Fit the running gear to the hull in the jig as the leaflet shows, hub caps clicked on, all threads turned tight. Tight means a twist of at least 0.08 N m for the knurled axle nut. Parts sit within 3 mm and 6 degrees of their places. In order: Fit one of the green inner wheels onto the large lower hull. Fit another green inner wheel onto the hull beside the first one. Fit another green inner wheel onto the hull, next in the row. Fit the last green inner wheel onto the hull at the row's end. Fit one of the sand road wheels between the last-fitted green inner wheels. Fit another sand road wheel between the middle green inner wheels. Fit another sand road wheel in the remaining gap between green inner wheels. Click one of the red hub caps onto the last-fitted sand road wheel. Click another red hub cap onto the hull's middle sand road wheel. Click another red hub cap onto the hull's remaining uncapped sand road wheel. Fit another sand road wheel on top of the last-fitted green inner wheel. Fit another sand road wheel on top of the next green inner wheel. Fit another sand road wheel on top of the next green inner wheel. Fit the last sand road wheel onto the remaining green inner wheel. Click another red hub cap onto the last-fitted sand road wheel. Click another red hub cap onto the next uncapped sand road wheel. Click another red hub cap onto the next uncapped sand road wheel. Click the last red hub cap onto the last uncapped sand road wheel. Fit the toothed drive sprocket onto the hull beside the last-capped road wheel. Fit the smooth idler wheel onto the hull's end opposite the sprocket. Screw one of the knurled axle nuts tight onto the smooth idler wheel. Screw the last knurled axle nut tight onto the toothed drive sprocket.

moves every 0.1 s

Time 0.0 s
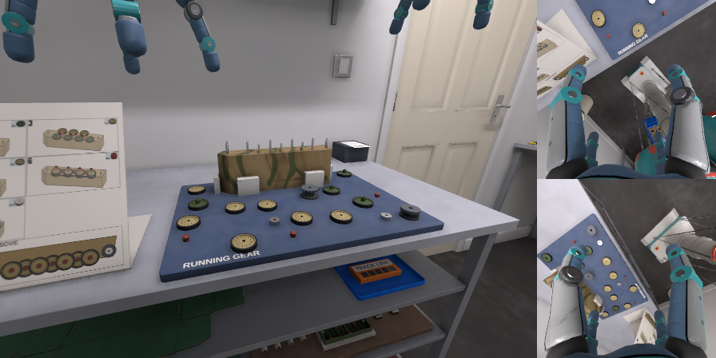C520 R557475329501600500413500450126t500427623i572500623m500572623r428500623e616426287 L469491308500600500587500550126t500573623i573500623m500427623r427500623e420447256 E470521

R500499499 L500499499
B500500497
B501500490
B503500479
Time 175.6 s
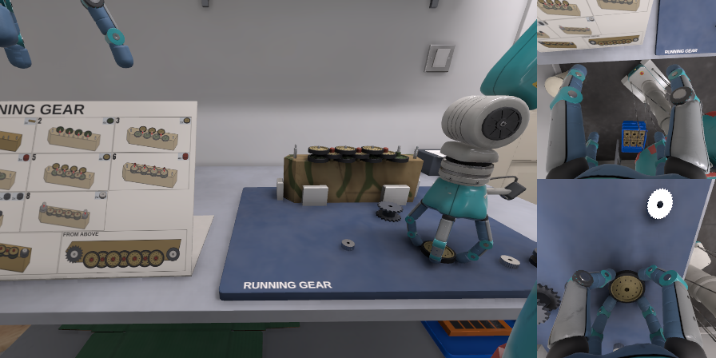C521 R574564329501600499430500428046t500471624i529500623m500531624r469500623e609448318 L451494298500600500573500568126t500573623i573500623m500427623r427500623e415450236 E457521

Rt500508497i491500497m500489496r510500497
Rt500512496i486500495m500483495r516500495
Ri486500495m500484495r516500495
hold
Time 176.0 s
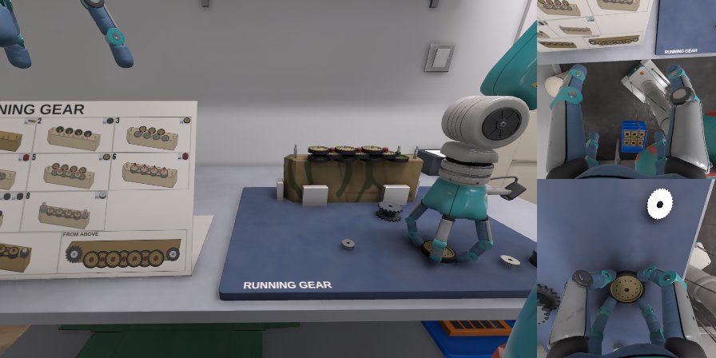C521 R574565329501600499430500428044t500472623i528500623m500529623r471500623e609448318 L451494298500600500573500568126t500573623i573500623m500427623r427500623e415450236 E457521

hold
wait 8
R500493500
R500486501
R501479509
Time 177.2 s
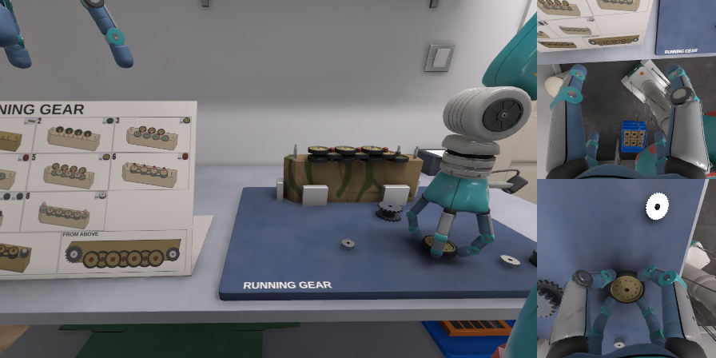C521 R574562329501600499430500428044t500472623i528500623m500529623r471500623e607445317 L451494298500600500573500568126t500573623i573500623m500427623r427500623e415450236 E457521

R502473519
R503469531
R504467538
R504466540
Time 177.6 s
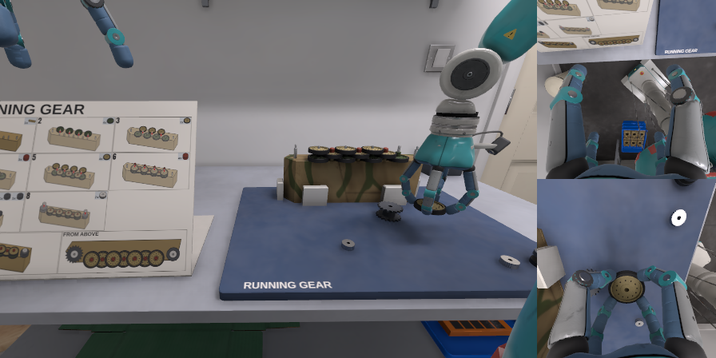C521 R575548344501600499430500428044t500472623i528500623m500529623r471500623e604436313 L451494298500600500573500568126t500573623i573500623m500427623r427500623e415450236 E457521

R504466539500500501500
R503466540
R503466540
R504467540
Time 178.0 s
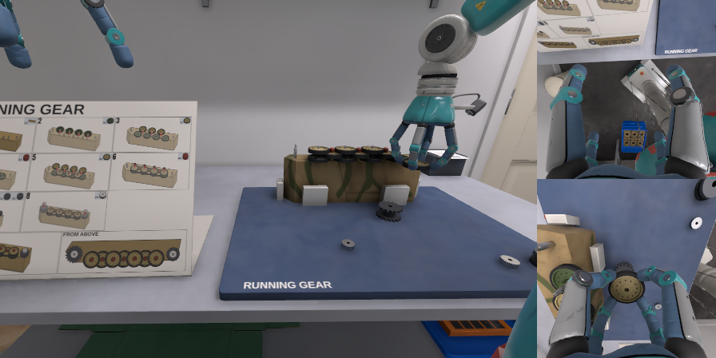C521 R576533362500600499430499428044t500472623i528500623m500529623r471500623e606436311 L451494298500600500573500568126t500573623i573500623m500427623r427500623e415450236 E457521

R504469540
R504477536
R503485531
R502493523500500500500
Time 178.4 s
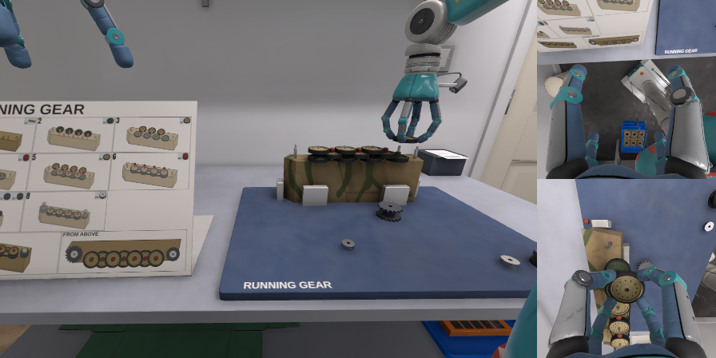C521 R577524377499600498430498428044t500472623i528500623m500529623r471500623e608444316 L451494298500600500573500568126t500573623i573500623m500427623r427500623e415450236 E457521

R502498514
R501501507
R501503502
R500503499
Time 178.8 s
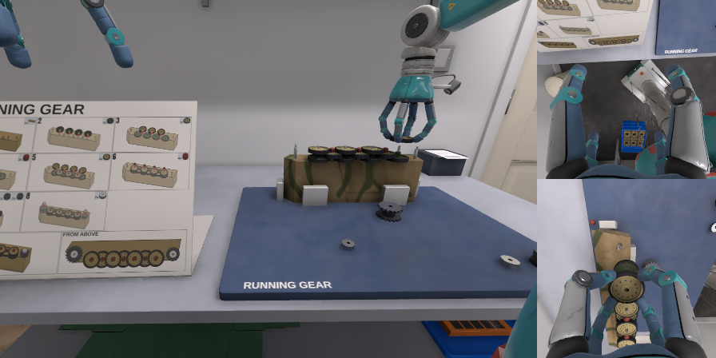C521 R578525380500600498430498428044t500472623i528500623m500529623r471500623e609449319 L451494298500600500573500568126t500573623i573500623m500427623r427500623e415450236 E457521

R500502499
hold
hold
hold
R500500500
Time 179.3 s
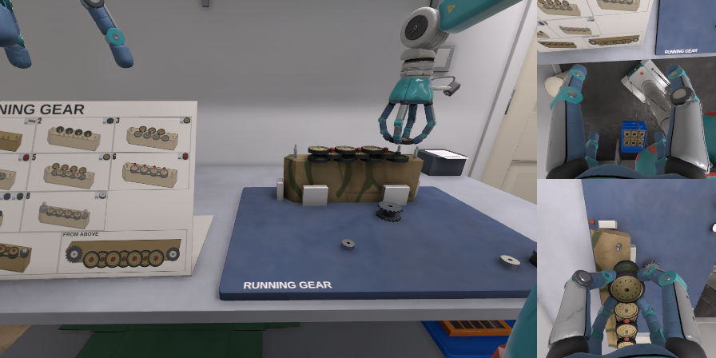C521 R578526380500600498430499428044t500472623i528500623m500529623r471500623e609449319 L451494298500600500573500568126t500573623i573500623m500427623r427500623e415450236 E457521

R500502500
R500503500
R500504499
R500504499
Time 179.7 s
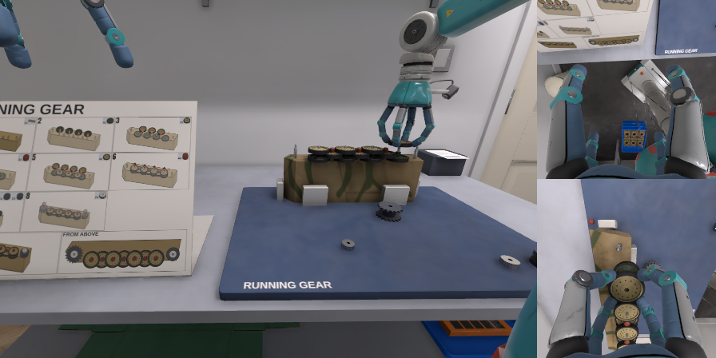C521 R577528380500600499430499428044t500472623i528500623m500529623r471500623e609451319 L451494297500600500573500568126t500573623i573500623m500427623r427500623e415450236 E457521

R500504499
R501504499
R501504499
R500504500
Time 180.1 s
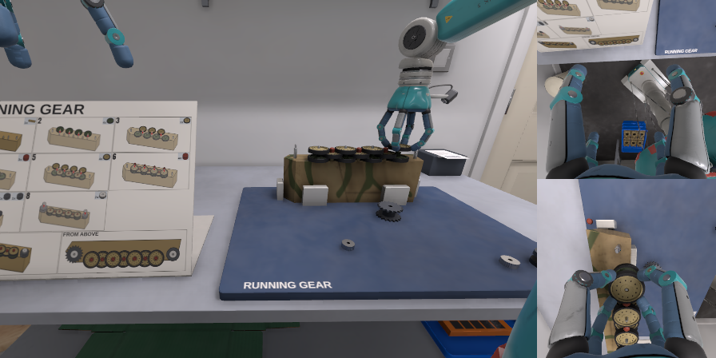C521 R577530380500600498430499428044t500472623i528500623m500529623r471500623e609452320 L451494297500600500573500568126t500573623i573500623m500427623r427500623e415450236 E457521

R500505500
R501503500
hold
hold
Rt500505498i493500498m499492498r508500498
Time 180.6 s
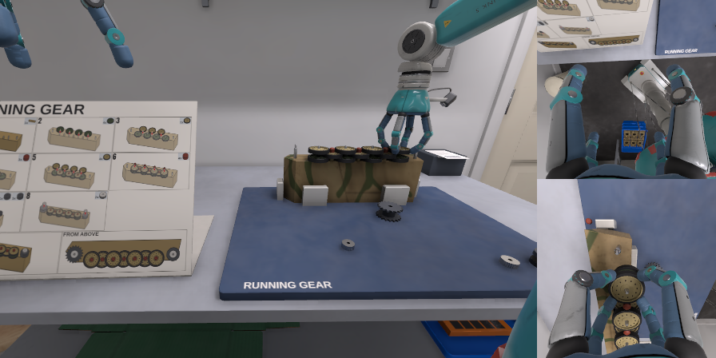C521 R578532380500600498430499428044t500472623i528500623m500529623r471500623e609453320 L451494298500600500573500568126t500573623i573500623m500427623r427500623e415450236 E457521

Rt500499500i499500500m500499500r501500500
Rt500498500i501500500m500501500r499500500
R500498499t500497500i503500500m500503500r497500500
R500495499t500497500i504500500m500503500r497500500
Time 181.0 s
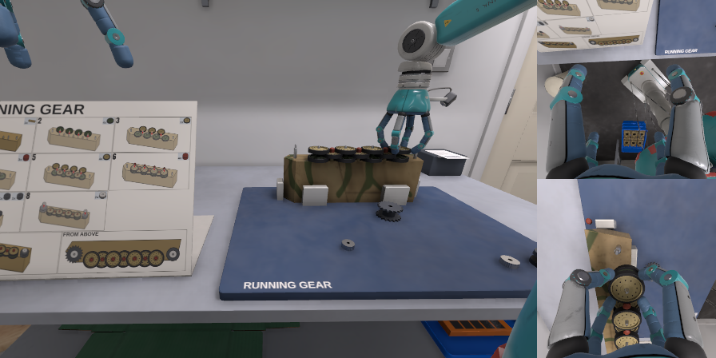C521 R577531380500600498430499428049t500469623i531500623m500532623r468500623e609453320 L451494298500600500573500568126t500573623i573500623m500427623r427500623e415450236 E457521

R500491500t500494500i507500500m500506500r494500500
R500486500i505500500m500504500
R501484499t500496500r497500500
R501489499
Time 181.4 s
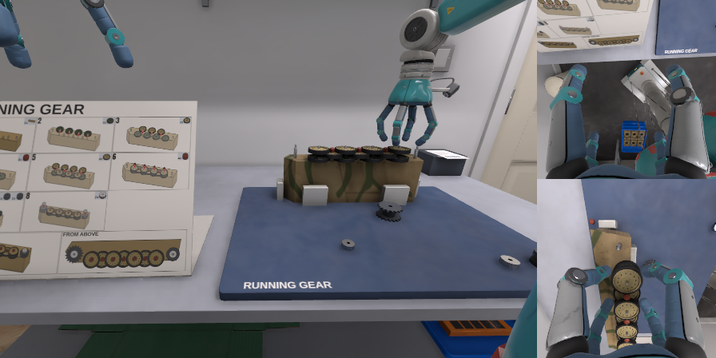C521 R577526380500600499430499428059t500464623i536500623m500536623r464500623e609450319 L451494297500600500573500568126t500573623i573500623m500427623r427500623e415450236 E457521

Ri501500500
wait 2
Rt500506500i506500500m500496500r504500500
Rt500503502m500497501r503500501
Rt500503502i507500501
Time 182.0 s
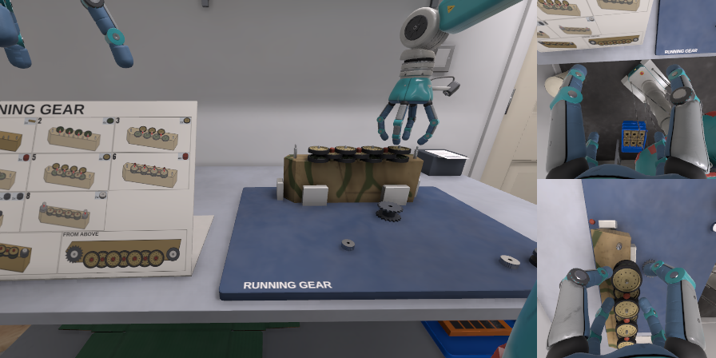C521 R578526380500600498430499428055t500466623i539500623m500535624r465500623e609450319 L451494298500600500573500568126t500573623i573500623m500427623r427500623e415450236 E457521

Rt500504501i507500500m500497501r503500501
Rt500504501i507500500
Rt500504501i507500500m500497501r503500501
Rt500504501i507500500m500497501r503500501
